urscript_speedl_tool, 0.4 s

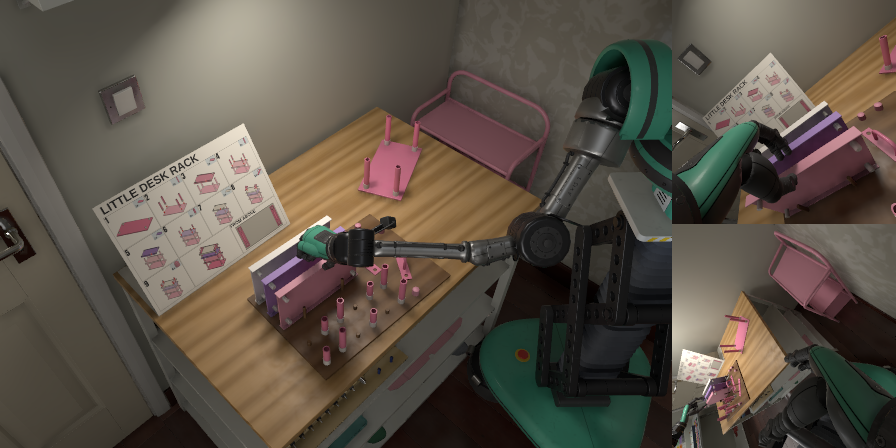R 773 898 1157, -86 13 -50, -26 72 64, 96, tips 15 -12 123, 21 106 124, 4 106 125, -13 107 122, -28 104 102. L -48 986 799, -14 98 14, 66 20 -72, 27, tips 15 -26 124, 24 -68 125, 6 -68 126, -10 -40 66, -21 -39 60. Base. Camera 1152, -1 74 68, 100 1 0

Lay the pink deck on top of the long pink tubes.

speedl(in_tool([0.000, 0.000, 0.000, 0.00, 0.00, 0.00]), a=5) # right
rq_move(0) # right
set_thumb([0.000, 0.000, 0.000]) # right
set_index([0.000, 0.000, 0.000]) # right
set_middle([0.000, 0.000, 0.000]) # right
set_ring([0.000, 0.000, 0.000]) # right
set_little([0.000, 0.000, 0.000]) # right
speedl(in_tool([0.003, 0.011, 0.071, 0.03, 0.02, 0.00]), a=5) # left
rq_move(195) # left
set_thumb([0.002, -0.002, 0.000]) # left
set_index([0.002, 0.006, 0.000]) # left
set_middle([0.000, 0.004, -0.001]) # left
set_ring([0.000, 0.000, 0.000]) # left
set_little([0.000, 0.000, 0.000]) # left
set_base([0.000, 0.000, 0.000])
